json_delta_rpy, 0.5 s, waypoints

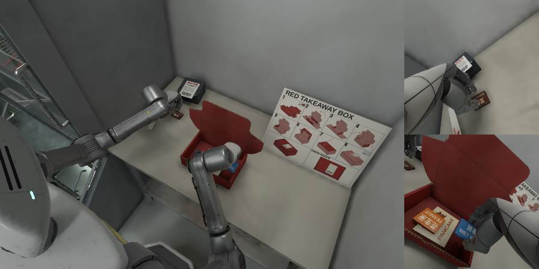R 586 -108 925, 0 0 -100, 100 1 0, 40, tips 14 22 134, 25 78 136, 7 78 135, -11 76 131. L 748 268 866, 4 0 -100, -100 -5 -4, 21, tips 16 -33 134, 25 -69 135, 7 -70 135, -11 -70 131. Base. Camera 119 -300 1827, 48 32 -82, 53 -85 -2

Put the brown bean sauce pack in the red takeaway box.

{"right": {"position": {"x": 12.4, "y": 87.8, "z": -37.0}, "rotation": {"roll": 0.0, "pitch": 0.1, "yaw": -0.5}, "grip": 0.24, "thumb": {"thumb_x": 1.0, "thumb_y": 13.0, "thumb_z": -2.1}, "index": {"index_x": -0.7, "index_y": -6.9, "index_z": -1.3}, "middle": {"middle_x": -0.1, "middle_y": -3.6, "middle_z": -1.1}, "ring": {"ring_x": 0.0, "ring_y": -0.8, "ring_z": 0.0}}, "left": {"position": {"x": 9.0, "y": 0.8, "z": -14.7}, "rotation": {"roll": -0.1, "pitch": 2.2, "yaw": -2.2}, "grip": 0.56, "thumb": {"thumb_x": -3.7, "thumb_y": 20.2, "thumb_z": 0.5}, "index": {"index_x": 0.0, "index_y": -20.1, "index_z": 0.5}, "middle": {"middle_x": 0.0, "middle_y": -18.8, "middle_z": 0.1}, "ring": {"ring_x": -0.6, "ring_y": -20.0, "ring_z": 0.1}}, "base": {"forward": 0.0, "left": 0.1, "turn_left": 0.0}}
